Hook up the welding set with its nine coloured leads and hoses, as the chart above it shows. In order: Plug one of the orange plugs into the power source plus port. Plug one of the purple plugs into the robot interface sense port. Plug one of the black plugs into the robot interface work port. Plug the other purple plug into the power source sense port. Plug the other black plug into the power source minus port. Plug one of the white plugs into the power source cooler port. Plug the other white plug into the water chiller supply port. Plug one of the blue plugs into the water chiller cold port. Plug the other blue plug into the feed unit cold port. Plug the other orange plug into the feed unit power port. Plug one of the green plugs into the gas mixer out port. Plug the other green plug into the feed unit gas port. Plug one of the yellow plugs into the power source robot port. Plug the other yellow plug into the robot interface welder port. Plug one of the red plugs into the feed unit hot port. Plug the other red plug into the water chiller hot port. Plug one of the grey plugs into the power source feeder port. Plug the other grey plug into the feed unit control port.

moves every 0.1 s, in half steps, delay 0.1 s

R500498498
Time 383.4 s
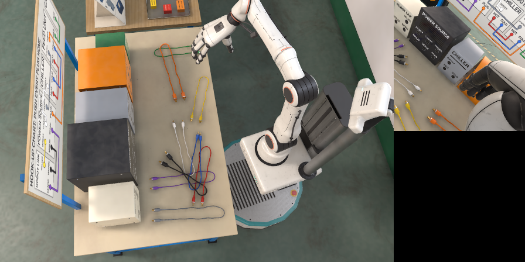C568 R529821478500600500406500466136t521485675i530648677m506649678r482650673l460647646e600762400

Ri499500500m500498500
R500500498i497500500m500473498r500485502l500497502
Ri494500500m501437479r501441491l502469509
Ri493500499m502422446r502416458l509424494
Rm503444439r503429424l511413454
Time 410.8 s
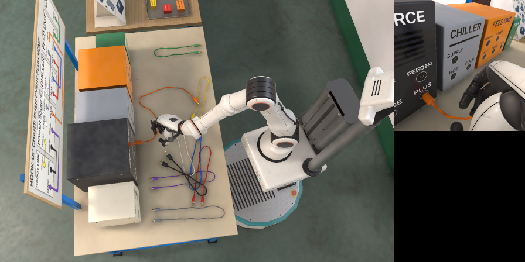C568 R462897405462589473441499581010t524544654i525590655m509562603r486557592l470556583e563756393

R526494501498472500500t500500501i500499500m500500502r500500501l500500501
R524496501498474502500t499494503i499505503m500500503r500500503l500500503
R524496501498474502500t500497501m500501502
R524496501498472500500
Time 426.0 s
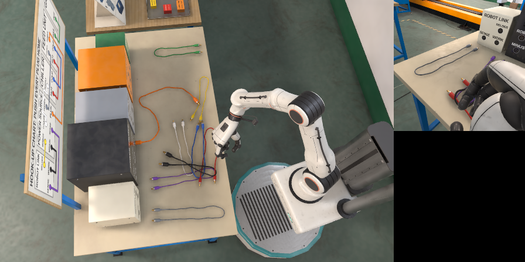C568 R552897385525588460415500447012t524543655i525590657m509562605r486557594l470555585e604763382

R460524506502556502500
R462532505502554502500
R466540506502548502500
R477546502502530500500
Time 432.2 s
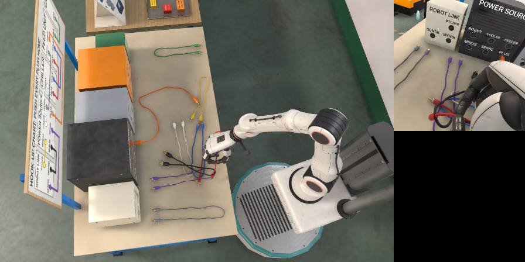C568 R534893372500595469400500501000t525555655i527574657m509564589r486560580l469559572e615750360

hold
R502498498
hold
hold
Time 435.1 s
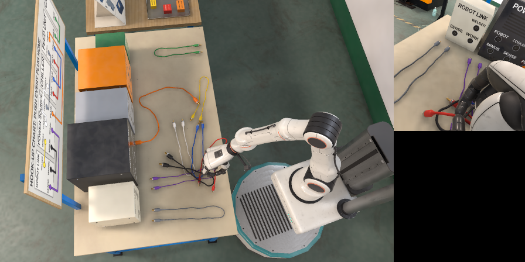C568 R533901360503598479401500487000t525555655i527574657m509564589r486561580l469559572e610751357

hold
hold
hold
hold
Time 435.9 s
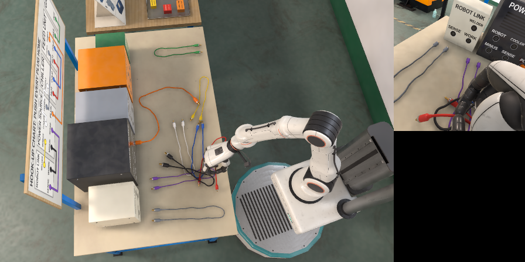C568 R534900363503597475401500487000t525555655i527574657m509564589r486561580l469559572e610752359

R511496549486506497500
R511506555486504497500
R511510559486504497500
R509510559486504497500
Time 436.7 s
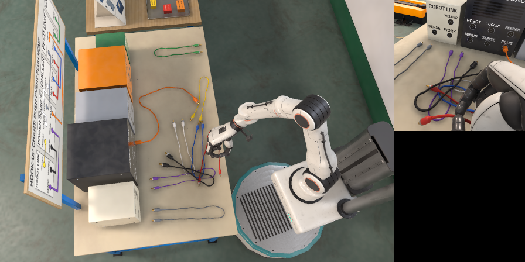C568 R538903384503590456400500494000t525555655i527574657m509564589r486561580l469559572e606760378

R503534525496502499500
R502536523
R500538520
R500538518
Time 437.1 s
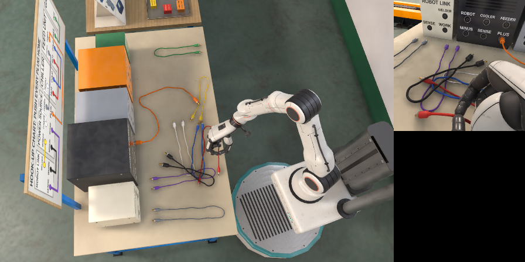C568 R539911389503588452400500495000t525555655i527574657m509564589r486561580l469559572e602767387

R500540518
R501540516
R500526508
R500508502
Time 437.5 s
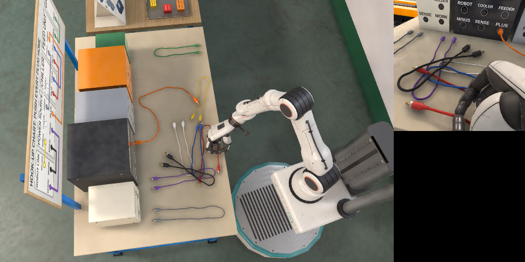C568 R539920394503588452400500495000t525555655i527574657m509564589r486561580l469559572e598774394

hold
hold
Rt500505498i501495497m500500502r500500501l500500501
Rt498492505i498509504m500498507r500499502l500500504
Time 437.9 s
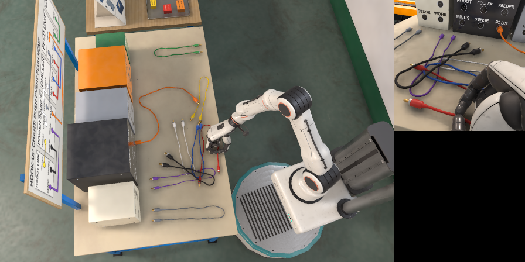C568 R539921394502588453400500495000t525555655i527574657m509564589r486561580l469559572e598775394

Rt494477510i495527509m500499508r500497509l501497509
Rt495472510i494532510m500498512r500497512l501497510
R502500498t498477507m499500509
Rt498480505i497517504m499500508r500500506l501499504
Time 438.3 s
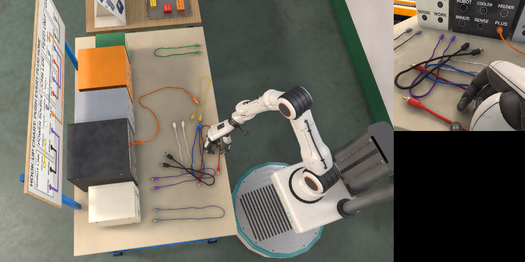C568 R538920394502588453400500495010t523545661i524589663m509562596r486558586l469557578e598774394

Rt500484504i498514503
Rt499486502i498514503m500500502r500500501
Rt495487501i498513502
Rt493493500i498512502
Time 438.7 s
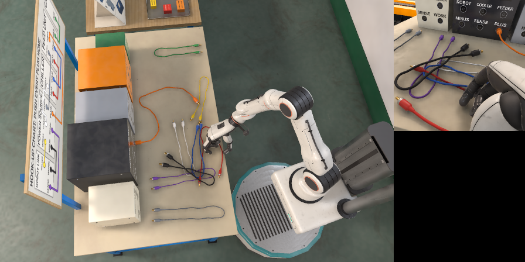C568 R539919395502588453400500495037t525525666i522604666m508562605r486557594l470555584e599774394

Rt498504500i498512503
R499512496t501507500i497512503
Rt502506500i497513503
Rt501503500i497513504
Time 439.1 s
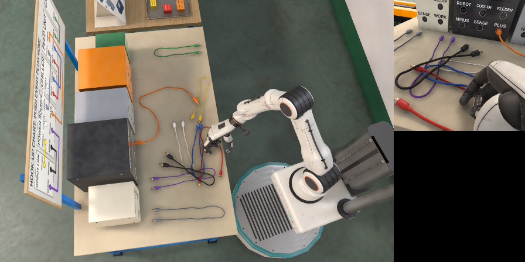C568 R539920395501588453400498495040t520522666i522605666m509562606r486557594l470555584e599774394

R499506496i497514504
R499492496
R499468496
R499438496
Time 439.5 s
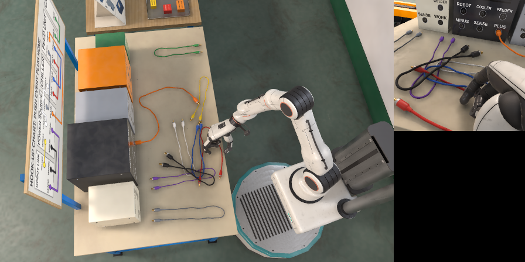C568 R539919395501588453400498495042t521525666i520614669m509562606r486557594l470555584e599773393

R500436498i501492499
R502466498i502489498
Ri502490498
hold
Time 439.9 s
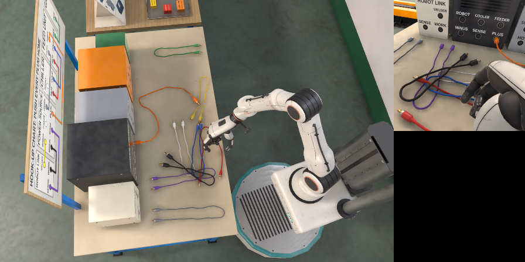C568 R539908394502588453400500495040t521525666i520612669m509562606r486557594l470555584e603767387

hold
R491484484500512502500
R478472469500526502500t500499503i500502505
R463470450501538504500t501495508i501504509
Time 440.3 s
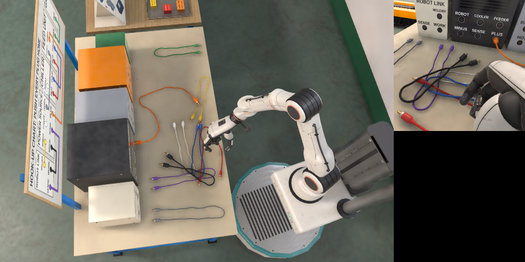C568 R538907393500588453400499498038t521525666i521608668m509562606r486557594l470555584e604766386

R453476440501544504500t499490510i501505508
R452482435501544504500t496492506i500508505
R455486440503540505500t498495502
R458490445503538505500t500498501
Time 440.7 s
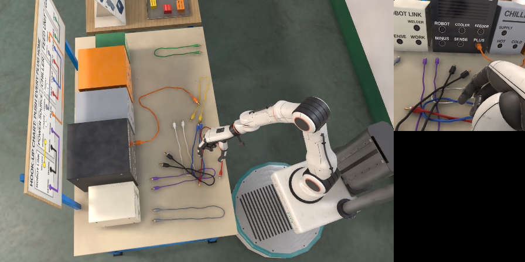C568 R527902382484588455404497528051t520516676i522615677m509562606r486557594l470555584e605758373

R462492447501534504500t503498500
R465494452501530504500
R466496455504528503500
R466496456504526503500
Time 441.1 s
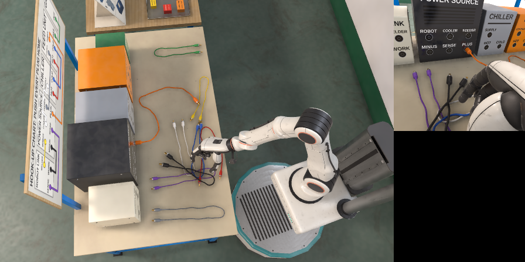C568 R517900371471588462414495551055t521514676i521619678m509562606r486557594l470555584e604754361

R465494458504526503500
R467496459502526502500
R469496459502524502500
R469498459504524503500
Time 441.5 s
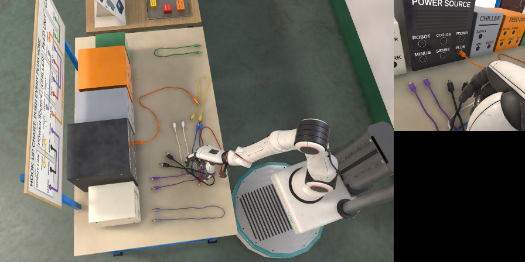C568 R509899362464588470426493567055t521514676i521619678m509562606r486557594l470555584e601754352

R465498458504524503500
R463498458504524501500
R464498456504526501500
R462498454504526503500
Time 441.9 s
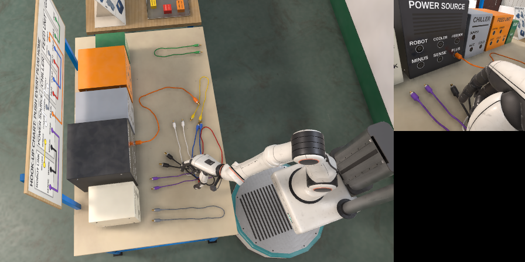C568 R502899355458588477438491578055t521514676i521619678m509562606r486557594l470555584e597755343

R460500453504526503500
R456500453502528500500
R455502448502530500500
R452504446504532501500
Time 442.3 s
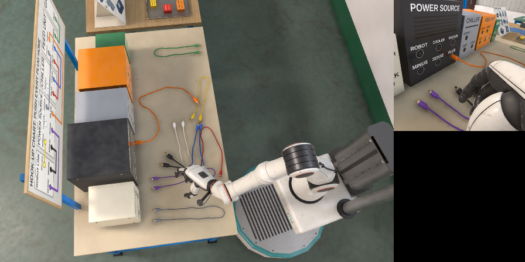C568 R492899344453588489457489590055t521514676i521619678m509562606r486557594l470555584e591759333

R445506438504536501500
R443510438504536501500
R444518442504534501500
R449524451502526500500
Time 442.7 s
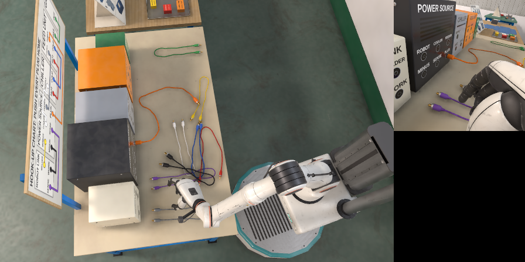C568 R480900332452588503481486597055t521514676i521619678m509562606r486557594l470555584e581769321

R458530467502512500500
R473524484
R489512496
hold
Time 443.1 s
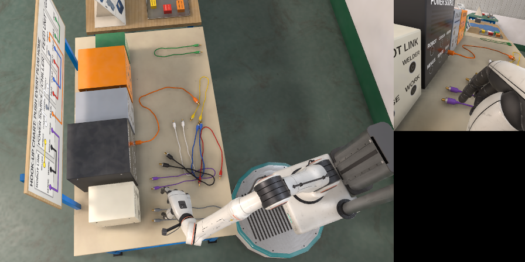C568 R471906324453588511494484599055t521514676i521619678m509562606r486557594l470555584e572782313

R504498503498500502500
hold
hold
hold
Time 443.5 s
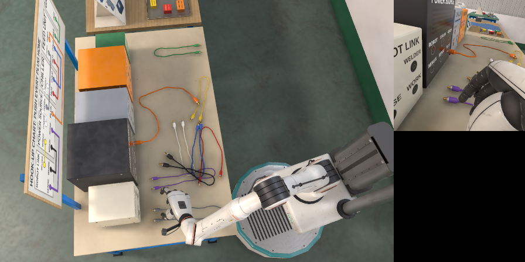C568 R471906324453587510493485599055t521514676i521619678m509562606r486557594l470555584e572782313

hold
R501496504
hold
hold
hold
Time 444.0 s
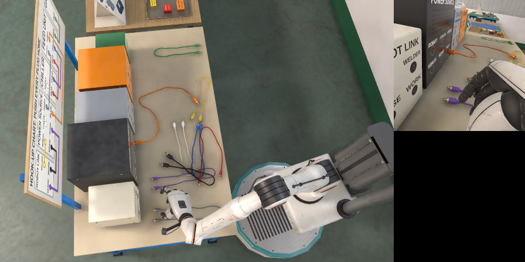C568 R471906325453587510493485599055t521514676i521619678m509562606r486557594l470555584e572782313

R476506497506498501500
R452514495510498502500
R458526496508500502500
R482530500
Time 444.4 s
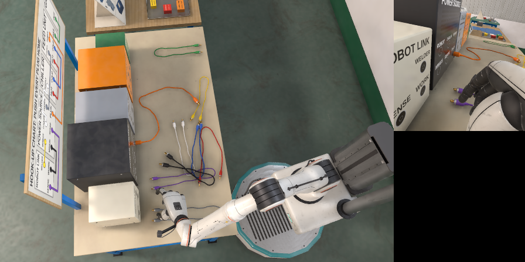C568 R464909324452587514493481598055t521514676i521619678m509562606r486557594l470555584e569786312

R496524499
R500512492
R504506482
R505502474
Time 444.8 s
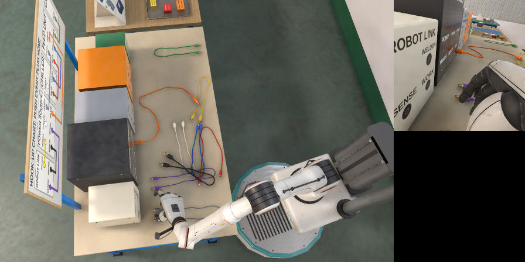C568 R463913323452586514493480598055t521514676i521619678m509562606r486557594l470555584e566792311

R504498470
R503500474498500500500t500504500i500497500
R502502488492498498500t500506500i500495500
R503506505486496497500t500507498i500493496
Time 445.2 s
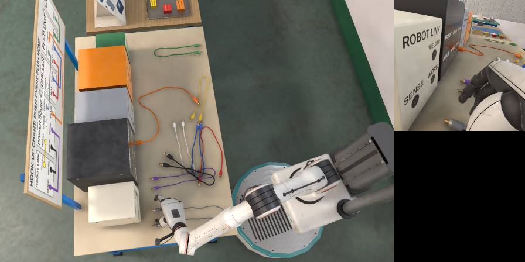C568 R463914317452587513493481598052t522516676i521617678m509562606r486557594l470555584e566793308

R501508515482496498500t500509491i500489486
R501508515482496498500t500511482i502488479
R502508513482498498500t500507485i502490484
R502506511482498498500t500502492i502490492
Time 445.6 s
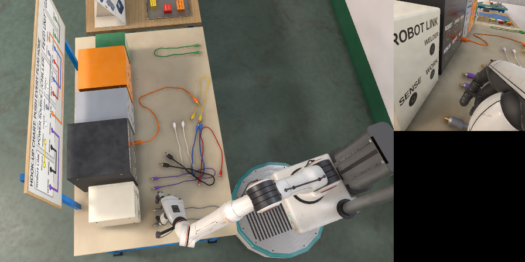C568 R463916318453588501490493599031t522530663i523602660m509562606r486557594l470555584e567790312

R502510509488498498500t501505494i500497498
R501512504t502511495i501496499
R502512500i501495500
R502510500t501507499
